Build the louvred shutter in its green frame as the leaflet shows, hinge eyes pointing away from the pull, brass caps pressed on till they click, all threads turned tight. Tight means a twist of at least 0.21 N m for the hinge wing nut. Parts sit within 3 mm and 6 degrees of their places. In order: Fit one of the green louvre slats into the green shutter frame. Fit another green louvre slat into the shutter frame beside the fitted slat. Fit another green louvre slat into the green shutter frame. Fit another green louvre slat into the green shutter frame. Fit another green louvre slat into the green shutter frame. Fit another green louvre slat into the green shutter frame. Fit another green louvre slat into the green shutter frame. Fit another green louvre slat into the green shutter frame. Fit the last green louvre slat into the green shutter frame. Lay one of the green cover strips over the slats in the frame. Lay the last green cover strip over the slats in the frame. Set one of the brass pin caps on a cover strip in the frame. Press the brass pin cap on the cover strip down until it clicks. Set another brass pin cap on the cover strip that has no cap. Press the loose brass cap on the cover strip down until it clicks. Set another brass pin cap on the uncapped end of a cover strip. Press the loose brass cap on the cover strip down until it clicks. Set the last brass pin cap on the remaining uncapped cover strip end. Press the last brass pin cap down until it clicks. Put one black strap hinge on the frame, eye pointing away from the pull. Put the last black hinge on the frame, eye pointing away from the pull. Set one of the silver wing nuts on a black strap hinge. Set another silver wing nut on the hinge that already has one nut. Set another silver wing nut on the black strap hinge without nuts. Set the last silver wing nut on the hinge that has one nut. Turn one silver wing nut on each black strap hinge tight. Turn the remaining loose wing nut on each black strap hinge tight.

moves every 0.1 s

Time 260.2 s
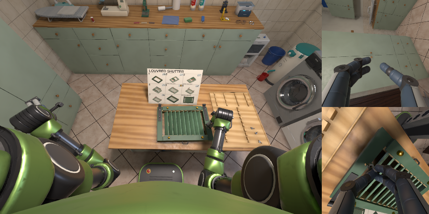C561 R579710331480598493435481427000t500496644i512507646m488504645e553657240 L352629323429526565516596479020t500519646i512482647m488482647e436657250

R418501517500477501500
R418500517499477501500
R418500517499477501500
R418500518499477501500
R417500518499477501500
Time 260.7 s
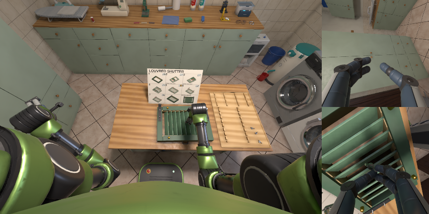C561 R544710338484597485464480409000t500496644i512507646m488504645e554657243 L352629323429526565516596479020t500519646i512482647m488482647e436657250

R417500518499477500500
R417500518499478500500
R417500518500478500500
R418500518500478501500
R423500516500479501500
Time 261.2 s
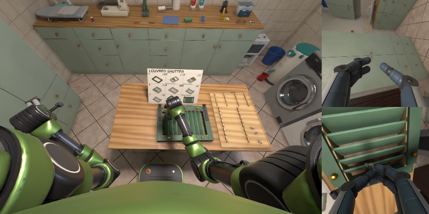C561 R512710344491597479492479403000t500496644i512507646m488504645e548656258 L352629323429526565516596479020t500519646i512482647m488482647e436657250

R432500514499481500500
R452505510500487500500
R471509506500492500500
R488508502
hold
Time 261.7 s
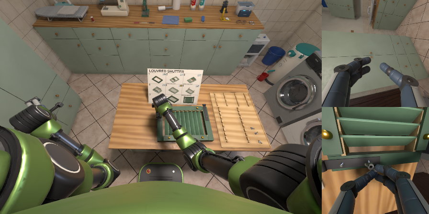C561 R492713348495597477511478403000t500496644i512507646m488504645e539653268 L352629322429526565516596479020t500519646i512482647m488482647e437657249

R500501499
R501500499500500501500
hold
hold
hold
Rt500505498i500492497
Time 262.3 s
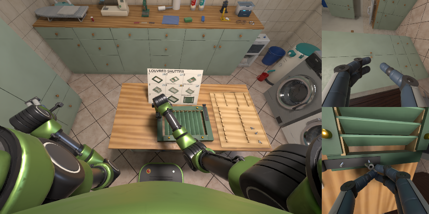C561 R492713348495597477511478403000t500496644i512507646m488504645e539652269 L352629322429526565516596479020t500519646i512482647m488482647e437657249

hold
hold
R502500499
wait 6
R501499499
hold
hold
hold
R501500499501500499500
R500500499502500498500
